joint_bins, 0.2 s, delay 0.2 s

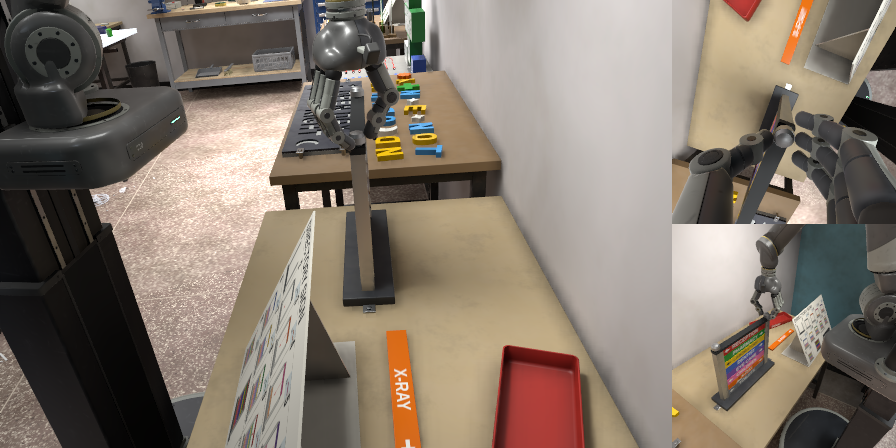R joints -31 15 -19 123 -5 49 148, 476 106 341, 0 1 -100, -90 -44 -1, 28, tips 0 -26 175, 30 23 178, 0 25 178, -30 23 178. Torso joints 893. Base. Camera 610 -715 623, -19 86 -48, 98 17 -9

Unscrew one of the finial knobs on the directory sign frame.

134 127 134 128 126 127 95 10 128 131 126 128 126 128 128 125 127 128 126 128 128 128 128 128
